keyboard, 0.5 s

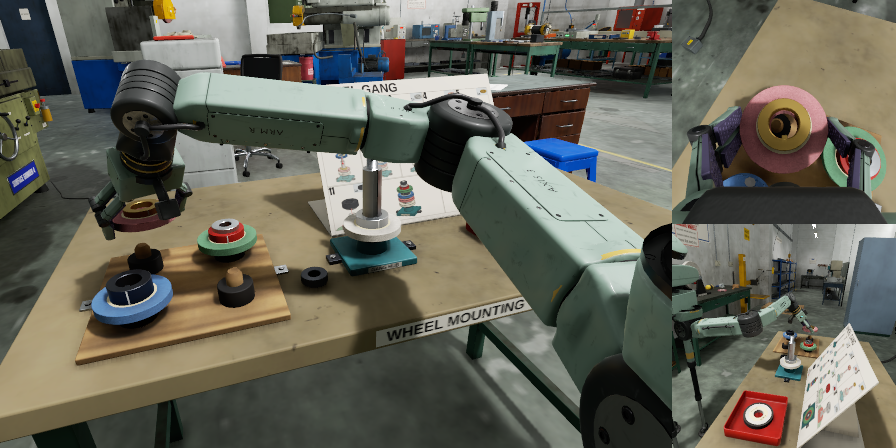R -311 259 605, -41 77 50, 77 0 64, 99. Base. Camera 359, -1 42 91, 100 3 0

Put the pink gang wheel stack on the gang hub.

> d97 r47 w14 e6 x9
